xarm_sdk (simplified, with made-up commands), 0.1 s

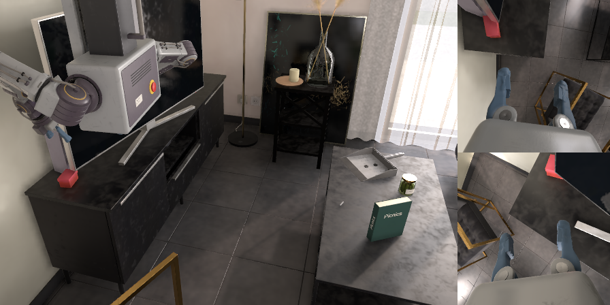R 180 -260 880, 36 41 -84, 63 -77 -11, 72. L 269 2 975, -14 -37 -92, -97 24 5, 72. Base. Camera -568 1078 1648, 17 -84 -52, -98 -19 -1
right.set_servo_cartesian([180.4, -260.5, 880.2, -172.6, -32.3, 35.6])
right.set_gripper_position(850)
left.set_servo_cartesian([268.7, 1.9, 974.7, 177.1, -23.3, -102.8])
left.set_gripper_position(850)
base.move(0.0, 0.0, 0.0)

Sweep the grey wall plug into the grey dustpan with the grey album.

right.set_servo_cartesian([180.3, -260.3, 880.0, -172.6, -32.2, 35.6])
left.set_servo_cartesian([268.5, 2.1, 974.7, 177.2, -23.3, -102.8])
base.move(4.0, 8.2, -6.8)
